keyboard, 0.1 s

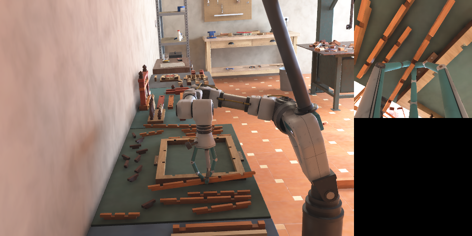R 75 674 1332, 0 100 0, -14 0 99, 5, tips 0 -13 198, 4 6 196, -4 6 196. Base. Camera 710, -2 29 96, 100 6 0

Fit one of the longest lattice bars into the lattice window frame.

> r1 z21
